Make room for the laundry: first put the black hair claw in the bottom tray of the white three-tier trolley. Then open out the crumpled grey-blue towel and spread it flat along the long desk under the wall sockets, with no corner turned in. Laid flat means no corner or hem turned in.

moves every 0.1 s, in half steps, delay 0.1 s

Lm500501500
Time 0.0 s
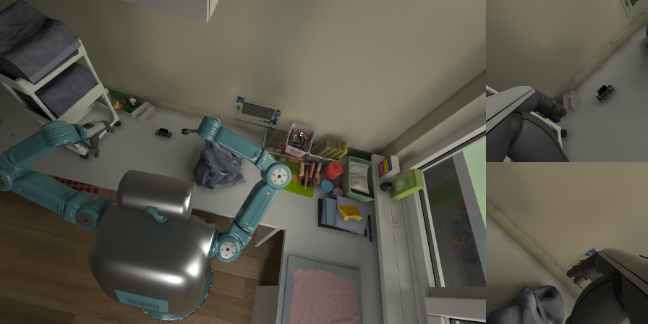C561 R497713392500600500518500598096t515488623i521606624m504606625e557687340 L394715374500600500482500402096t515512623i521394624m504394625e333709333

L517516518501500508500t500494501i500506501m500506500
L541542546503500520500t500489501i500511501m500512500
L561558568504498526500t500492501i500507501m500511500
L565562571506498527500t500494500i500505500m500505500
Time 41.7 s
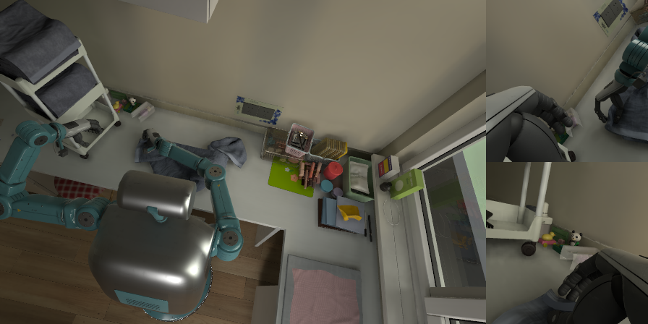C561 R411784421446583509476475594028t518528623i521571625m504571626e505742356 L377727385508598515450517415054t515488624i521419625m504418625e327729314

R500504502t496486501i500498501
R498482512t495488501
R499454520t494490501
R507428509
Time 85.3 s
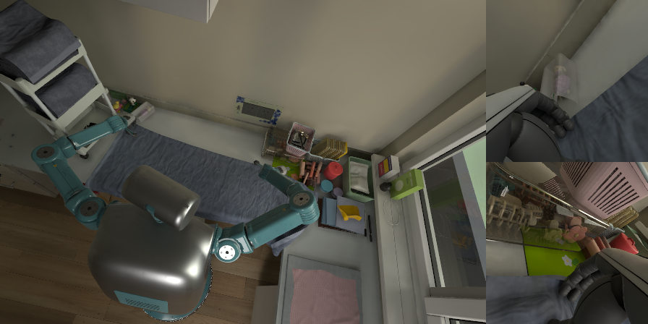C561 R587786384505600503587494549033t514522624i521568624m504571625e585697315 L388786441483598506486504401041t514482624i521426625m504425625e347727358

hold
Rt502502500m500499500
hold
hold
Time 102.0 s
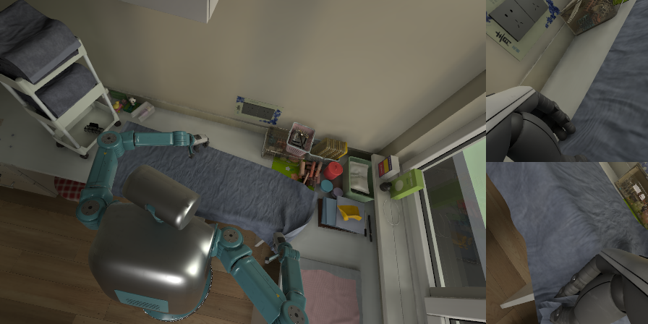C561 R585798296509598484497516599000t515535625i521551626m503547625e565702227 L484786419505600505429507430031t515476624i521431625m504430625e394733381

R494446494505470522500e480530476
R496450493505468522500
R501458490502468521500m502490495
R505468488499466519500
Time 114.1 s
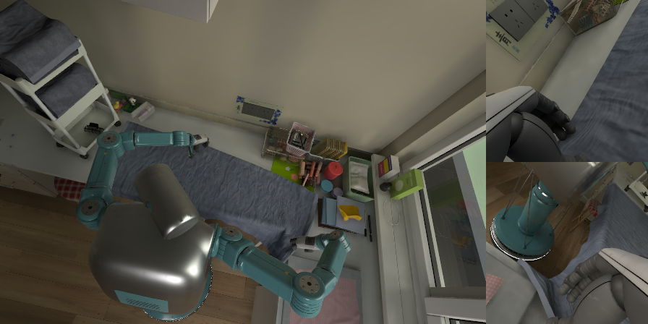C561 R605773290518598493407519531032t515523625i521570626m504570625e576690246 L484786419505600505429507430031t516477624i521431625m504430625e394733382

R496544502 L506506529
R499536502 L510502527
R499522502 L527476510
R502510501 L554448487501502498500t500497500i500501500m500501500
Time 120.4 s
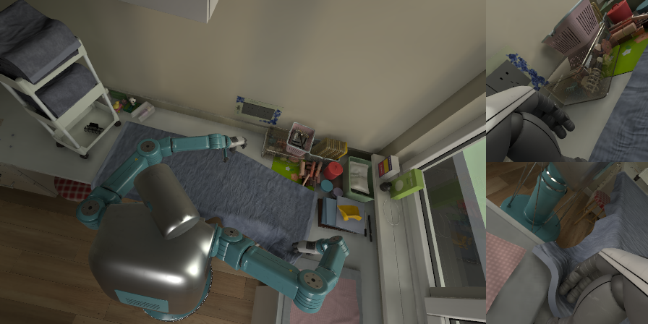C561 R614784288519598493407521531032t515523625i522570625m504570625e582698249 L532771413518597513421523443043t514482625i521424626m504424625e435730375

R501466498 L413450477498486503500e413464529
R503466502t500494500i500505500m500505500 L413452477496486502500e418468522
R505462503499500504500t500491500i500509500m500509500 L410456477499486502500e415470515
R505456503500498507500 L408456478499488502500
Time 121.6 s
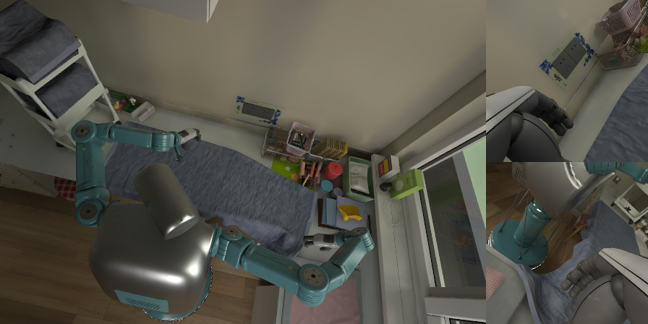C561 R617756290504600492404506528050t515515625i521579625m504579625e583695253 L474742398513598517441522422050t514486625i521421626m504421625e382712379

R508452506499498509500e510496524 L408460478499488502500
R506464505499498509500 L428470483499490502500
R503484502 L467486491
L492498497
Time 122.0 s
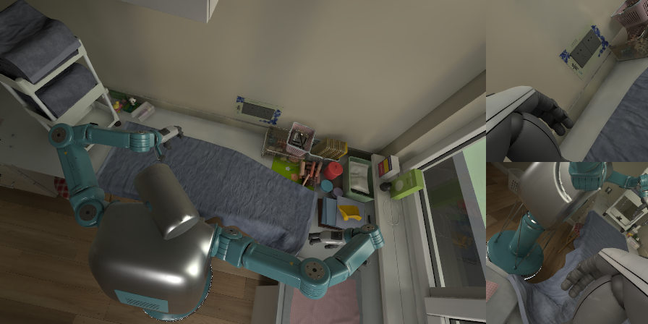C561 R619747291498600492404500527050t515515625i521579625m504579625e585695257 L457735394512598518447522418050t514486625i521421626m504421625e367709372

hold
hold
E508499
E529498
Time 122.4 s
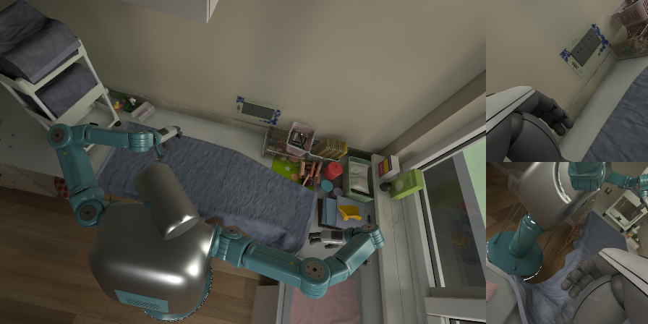C561 R618747291498600491404500527050t515515625i521579625m504579625e585695257 L456735393511598518447521418050t514486625i521421626m504421625e366708371

E561497
E593496
E619494
E633493
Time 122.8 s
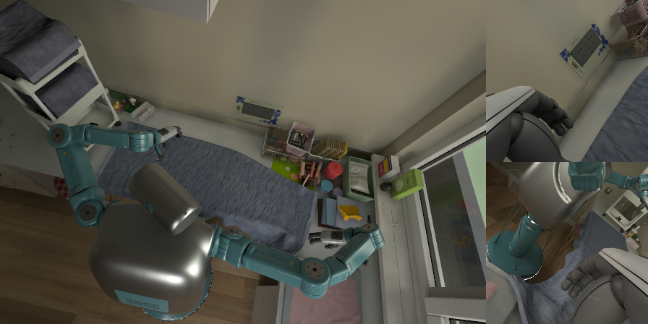C561 R618747291498600491404500527050t515515625i521579625m504579625e585695257 L457735394511598518447521418050t514486625i521421626m504421625e366708371

E634493
E620494
E594495
E560497
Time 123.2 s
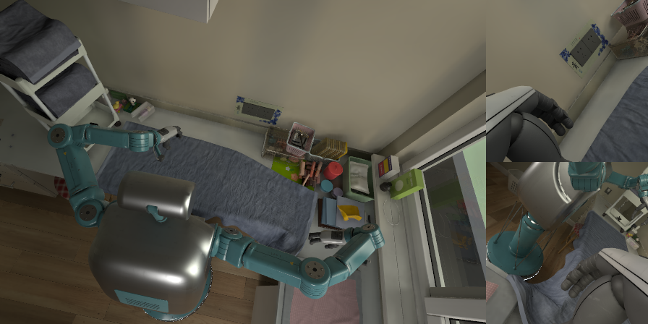C561 R618747291498600491404500527050t515515625i521579625m504579625e585695257 L457735394511598518447521418050t514486625i521421626m504421625e366708371

hold
hold
hold
hold
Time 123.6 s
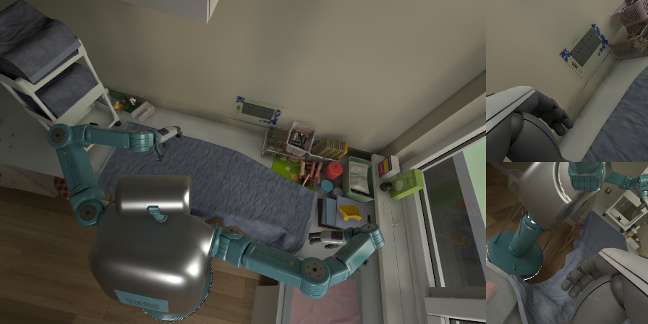C561 R619747291498600491404500527050t515515625i521579625m504579625e585695257 L457735394511598518447521418050t514486625i521421626m504421625e366708371

hold
hold
hold
hold
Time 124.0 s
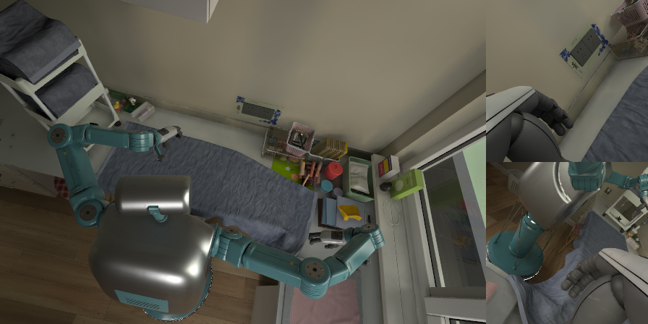C561 R619747291498600491404500527050t515515625i521579625m504579625e585695257 L457735394511598518447521418050t514486625i521421626m504421625e366708371

hold
hold
hold
hold
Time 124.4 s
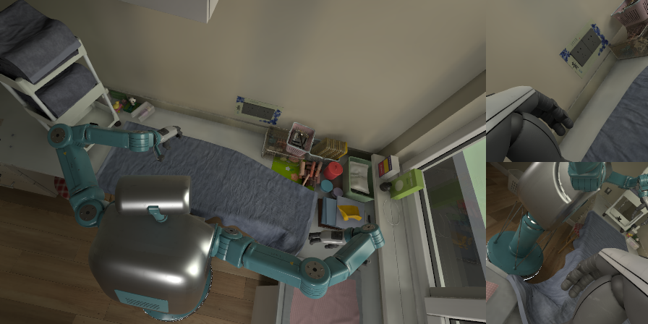C561 R618747291498600491404500527050t515515625i521579625m504579625e585695257 L457735394511598518447521418050t514486625i521421626m504421625e366708371

done
